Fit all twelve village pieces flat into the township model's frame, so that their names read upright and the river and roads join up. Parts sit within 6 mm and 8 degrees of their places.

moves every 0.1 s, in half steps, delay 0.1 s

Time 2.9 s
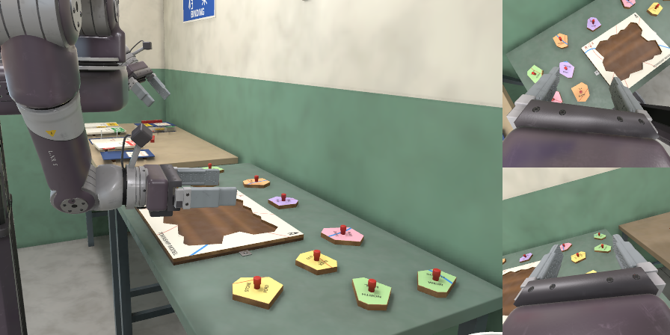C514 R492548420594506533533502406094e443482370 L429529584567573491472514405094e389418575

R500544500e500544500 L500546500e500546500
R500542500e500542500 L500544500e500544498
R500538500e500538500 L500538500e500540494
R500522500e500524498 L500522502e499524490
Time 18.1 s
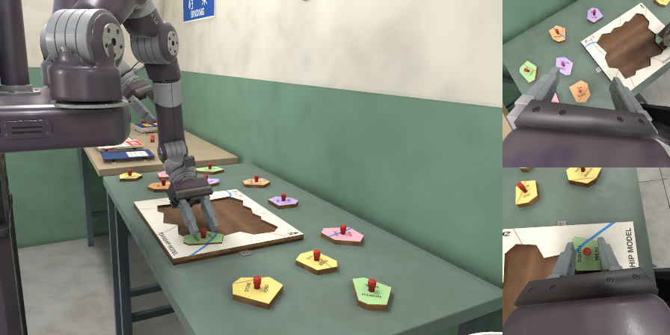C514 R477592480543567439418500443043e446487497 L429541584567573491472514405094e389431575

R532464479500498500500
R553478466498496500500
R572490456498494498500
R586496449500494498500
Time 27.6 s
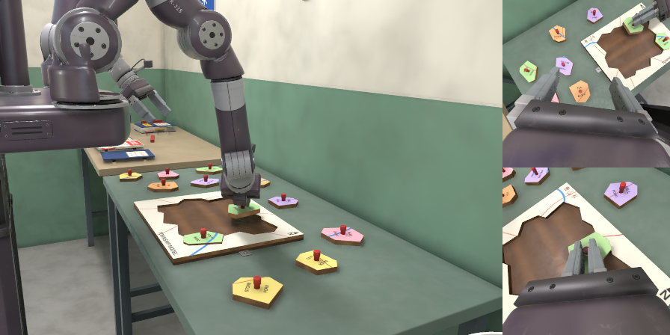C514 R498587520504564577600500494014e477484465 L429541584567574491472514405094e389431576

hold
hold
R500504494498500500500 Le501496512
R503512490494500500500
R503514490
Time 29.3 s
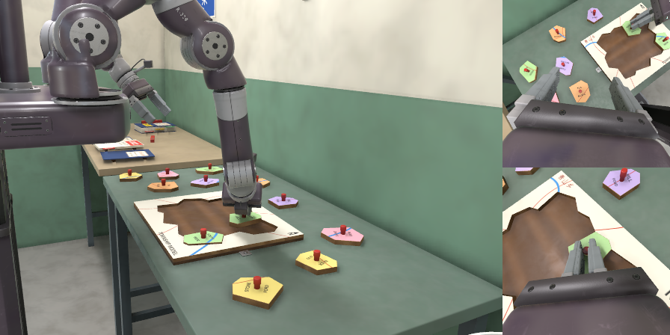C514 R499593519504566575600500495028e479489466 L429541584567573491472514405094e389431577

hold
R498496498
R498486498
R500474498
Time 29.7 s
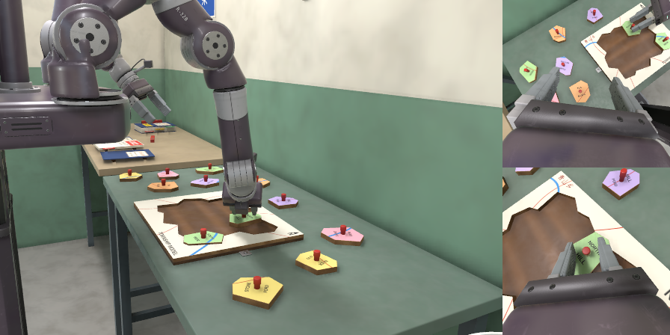C514 R499593519504566575600500494043e479489466 L429541584567573491472514405094e389431577

R508462495500504500500
R521458490502508500500
R542468479502512500500
R561484471504514500500
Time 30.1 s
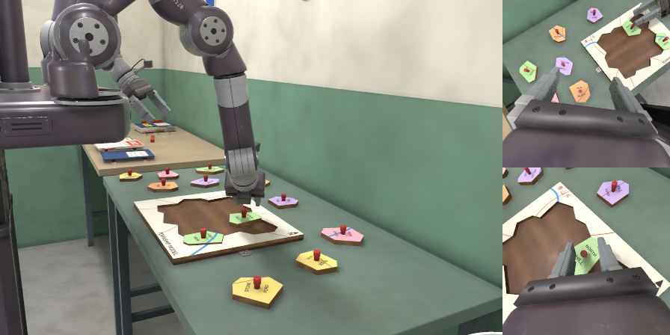C514 R502585517507565575600500490043e478483464 L429541584567573491472514405094e389431577

R579492464504516500500
R589496461504516500500
R592498459502516500500
R594498458502518498500
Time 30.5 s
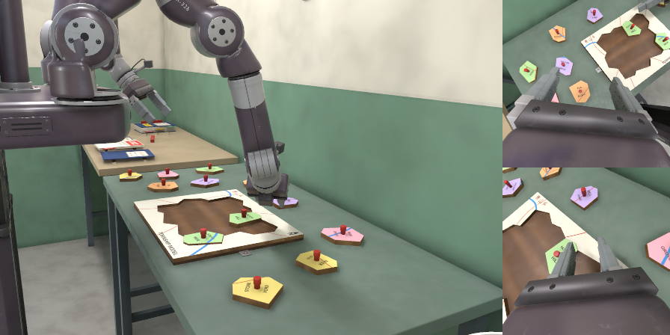C514 R520584510515563576598501479043e484483459 L430541584567573491472514405094e389431577

R594498456502518498500
R592498455502516498500
R594500458502518498500
R592500459502518498500
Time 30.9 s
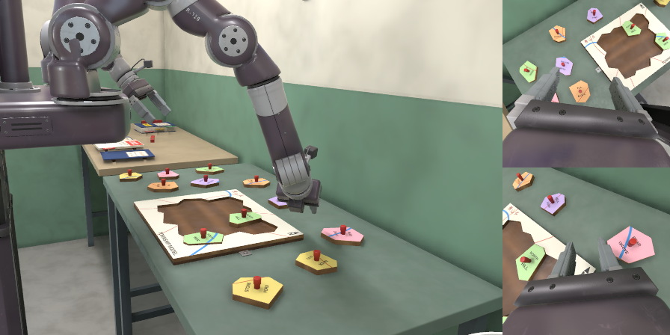C514 R539584501525562574595501468043e491487452 L429541584567573491472514405094e389431577

R584504461502518498500
R573506466502516498500
R552508476500512498500
R531506485500510498500
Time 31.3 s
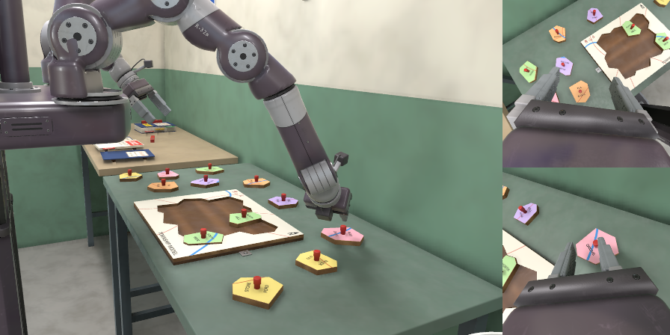C514 R556585493534561572590501457043e496494448 L430541584567574491472514405094e389431577

R513502493
hold
hold
hold
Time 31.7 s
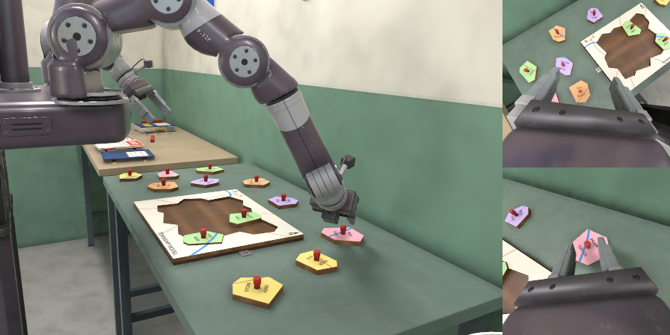C514 R559586492536560571589500454043e497496447 L429541584567574491472514405094e389431577

hold
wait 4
R503510510
R510524523
R512536527
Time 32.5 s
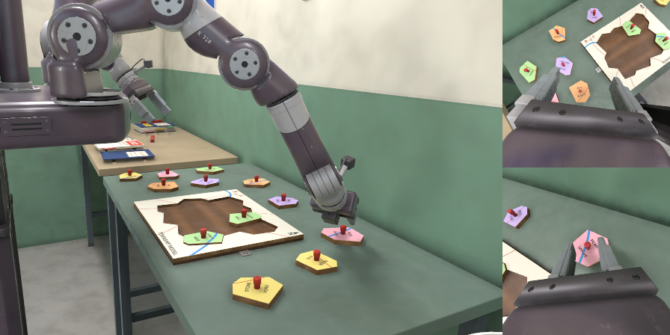C514 R560588494536560571589500454043e497497448 L429541584567573491472514405094e389431577

R512536525500500498488
R507530515
R502516506
R500506502
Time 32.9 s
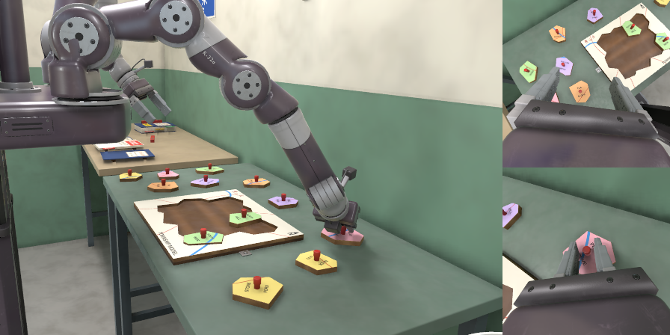C514 R562595498536560571589500454031e497506451 L430541584567574491472514405094e389431577

hold
hold
R498498498500500500470
hold
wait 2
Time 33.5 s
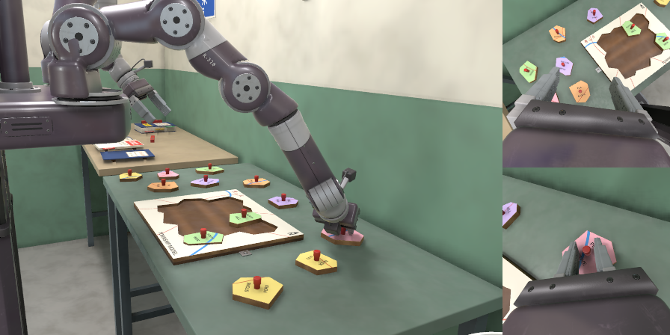C514 R562595499537560571589500454031e497507451 L430541584567574491472514405094e389431577

hold
hold
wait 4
R500482500
R498462500
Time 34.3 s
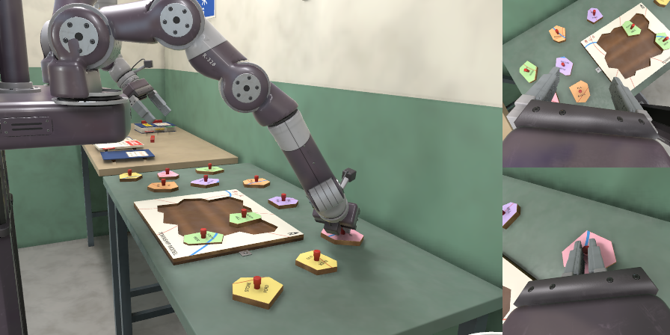C514 R562595499537560571589500454014e497507451 L430541584567574491472514405094e389431577

R487444507500496500500
R475436516500492500500
R455446530500490500500
R434464543502486500500
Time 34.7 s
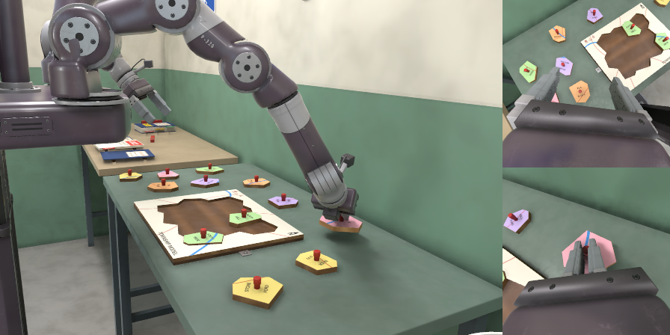C514 R561587500536560571590499456014e497496452 L430541584567574491472514405094e389431577

R417482557502484500500
R407492563500484502500
R402498566500484502500
R400498566500484500500
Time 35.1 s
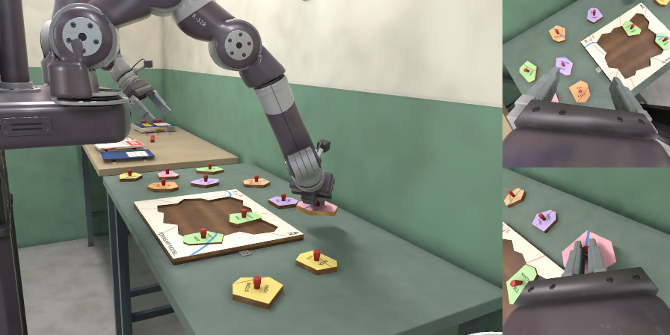C514 R544581511528560575594500465014e492488458 L430541584567574491472514405094e389431577

R400498566502484500500
R400498564502484500500
R400498564502484500500
R402498564500484500500
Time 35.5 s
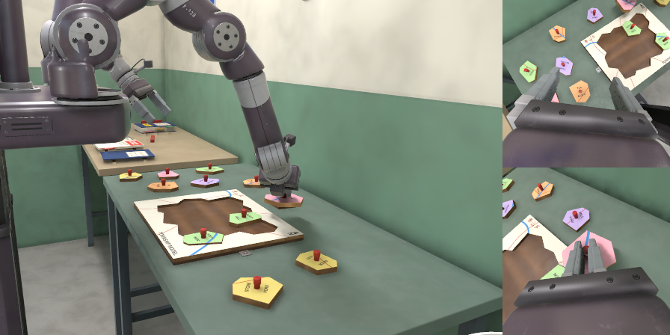C514 R524581526520560577597500476014e483485467 L429541584567574491472514405094e389431577

R400498566500484500500
R400500564500484500500
R405500562502484500500
R411504559502484502500
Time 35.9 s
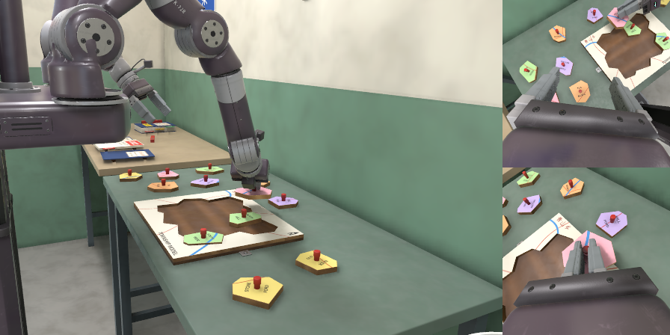C514 R503581540511561579599499486014e474483476 L429541584567574491472514405094e389431577

R426516548502486502500
R443526533500488500500
R466526517500490500500
R485522507
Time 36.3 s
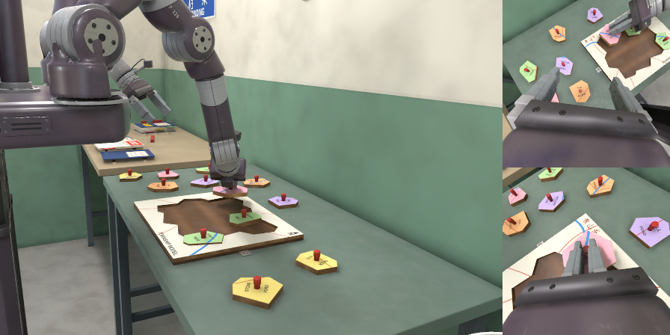C514 R487584550503560580600500496014e467486483 L429541584567574491472514405094e389431577

R496512500502498500500
hold
hold
hold
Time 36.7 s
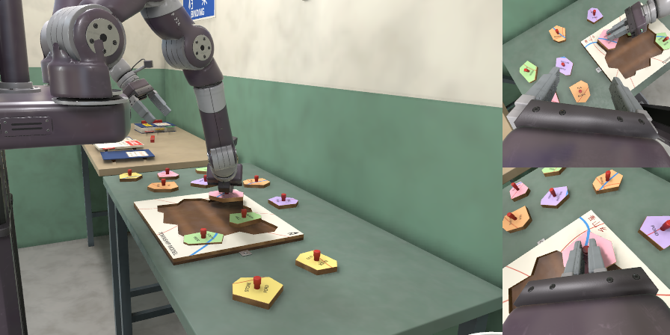C514 R485588551501560580600500499014e467490484 L430541584567574491472514405094e389431577

hold
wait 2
R500496498
hold
R500498498
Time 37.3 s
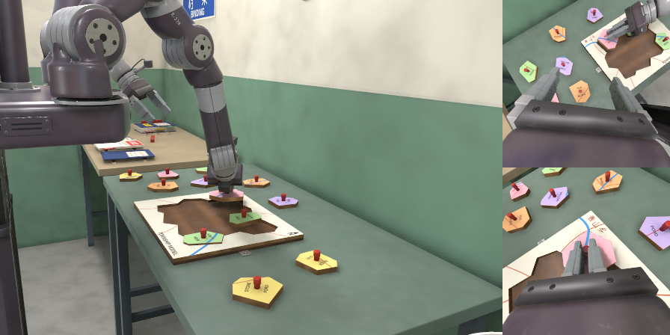C514 R485587552501560580600500499014e467489484 L429541584567573491472514405094e389431577

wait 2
R498504498
R496512498
R496516498
R498518498
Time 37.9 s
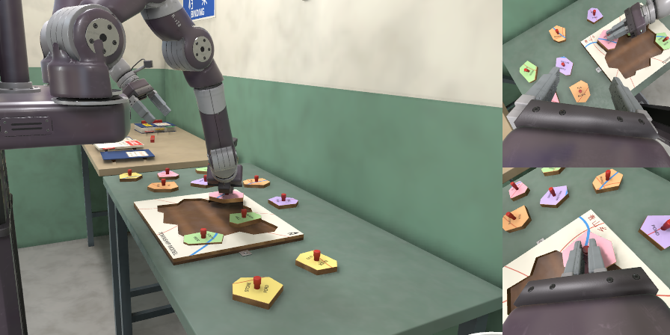C514 R485589552501560580600500499014e467491484 L429541584567573491472514405094e389431577

R500518498
R500516498
R500508498
hold
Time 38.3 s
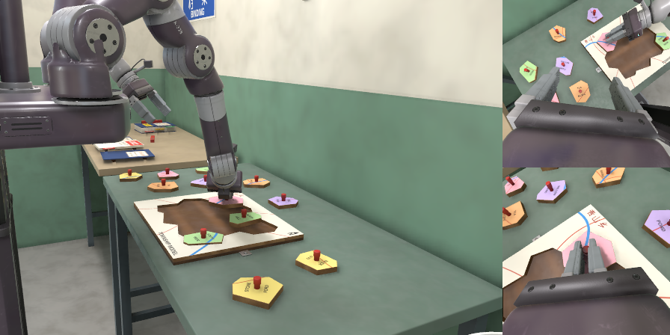C514 R485593552501560580600500499014e467495485 L429541584567573491472514405094e389431577

hold
R500498498500500500529
hold
hold
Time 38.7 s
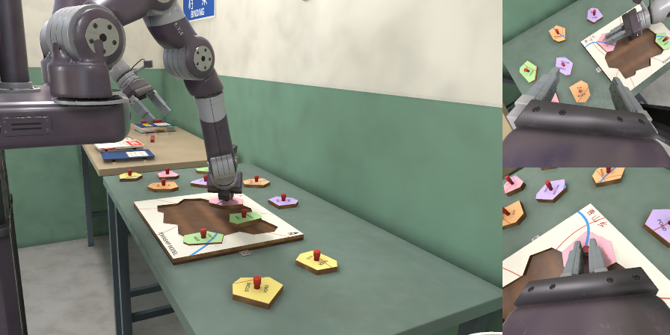C514 R485593552501560580600500499031e467495485 L429541584567573491472514405094e389431577

R498500498
R498492498
R498480498
R504468498
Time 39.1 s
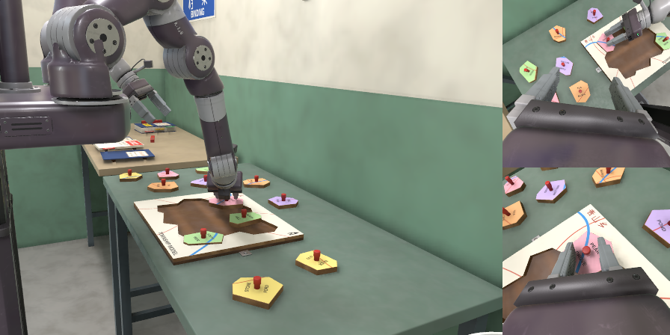C514 R485592552501560580600500499043e467495485 L429541584567573491472514405094e389431577

R514458499500502500500
R534462499500506500500
R556476499500508500500
R576488500500510500500
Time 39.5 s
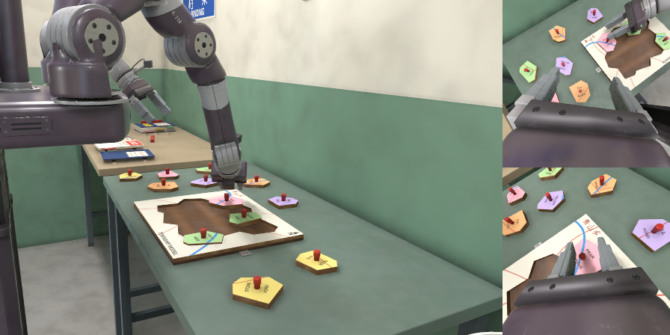C514 R489586552502560580600500497043e468488484 L429541584567573491472514405094e389431577

R588494501500510500500
R594498500500510500500
R598500500500510500500
R594502500500510498500
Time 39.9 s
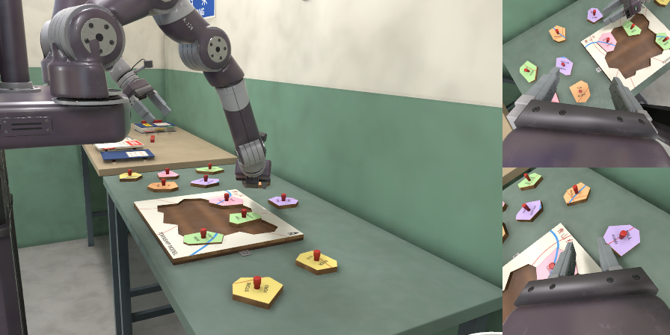C514 R507585553508560579600500490043e476490483 L430541584567573491472514405094e389431577

R586506499500510498500
R566508497500508500500
R542506497500506500500
R522504498
